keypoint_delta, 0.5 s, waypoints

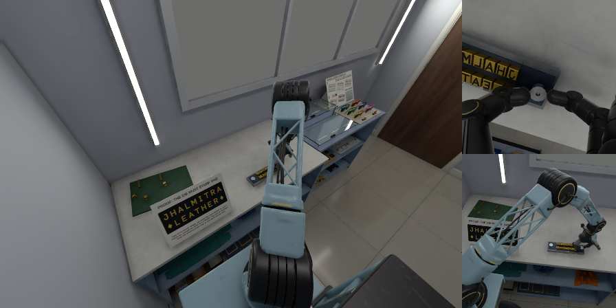R 318 894 843, -4 100 -5, 63 6 78, 22, tips 0 -24 158, 30 120 161, 0 21 160, -30 120 161. Base. Camera 1731, 0 69 72, 100 0 0

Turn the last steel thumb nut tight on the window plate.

R494500498553501495466498516t500500500i500504496m500500500r500505496
